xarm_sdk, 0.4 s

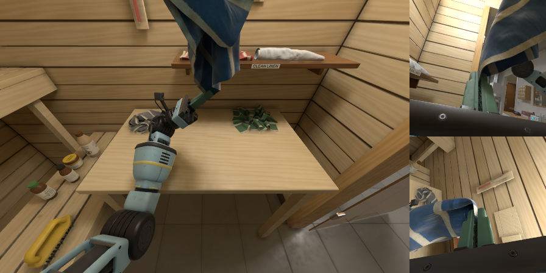R 512 -46 1464, 68 67 -30, 41 0 91, 3. L 598 -12 1089, 0 -79 62, -100 1 0, 2. Base. Head 0 42. Camera 215 0 1263, 74 0 -67, 0 -100 0
right.set_servo_cartesian([512.1, -46.1, 1463.7, 108.1, -15.9, 129.7])
right.set_gripper_position(21)
left.set_servo_cartesian([598.3, -11.8, 1089.0, 0.4, -51.7, 89.4])
left.set_gripper_position(15)
base.move(0.0, 0.0, 0.0)
head.move(-0.1, 42.0)

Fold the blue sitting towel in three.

right.set_servo_cartesian([514.8, -71.0, 1453.1, 109.6, -18.3, 130.6])
right.set_gripper_position(0)
left.set_servo_cartesian([594.5, 2.1, 1110.6, 18.8, -53.4, 68.3])
left.set_gripper_position(0)
base.move(0.1, 0.0, 0.0)
head.move(-0.2, 41.9)
